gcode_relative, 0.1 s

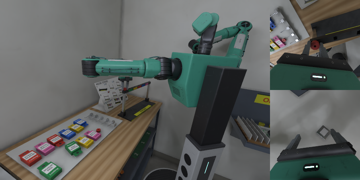R 361 -284 552, 25 -78 -57, 25 63 -74, 110. L 407 398 273, 0 0 -100, 27 -96 0, 31. Base. Camera -608 605 608, 91 -27 -31, -25 -96 9

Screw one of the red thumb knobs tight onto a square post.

T2 G91 G1 X0.0 Y0.0 Z0.0 A-0.2 B-0.1 C-11.5 S25.8
